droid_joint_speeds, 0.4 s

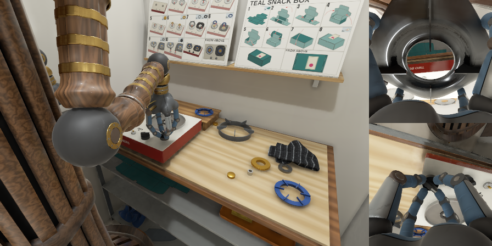R joints -6 -31 12 133 6 -102 -36, 296 -298 954, 1 -1 -100, 84 54 0, 34, tips 0 -27 178, 23 0 179, 0 27 178, -23 0 179. L joints -3 -35 -13 138 -4 -94 -68, 295 126 982, 14 -10 -98, -17 98 -12, 195, tips 0 126 167, 127 0 167, 0 -127 168, -127 0 167. Torso joints 615. Base. Camera -374 -473 1362, 88 11 -47, 12 -99 -1

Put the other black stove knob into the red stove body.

[-0.03, -0.02, -0.16, -0.08, -0.08, 0.12, 0.14, 0.90, 0.000, 0.000, 0.000, 0.000, 0.000, 0.000, 0.000, 0.000, 0.000, 0.000, 0.000, 0.000, 0.00, 0.00, 0.00, 0.00, 0.00, 0.00, 0.00, 0.00, 0.000, 0.000, -0.002, 0.000, 0.000, 0.000, 0.000, 0.000, 0.000, 0.000, 0.000, 0.000, 0.000, 0.000, 0.000, 0.000]
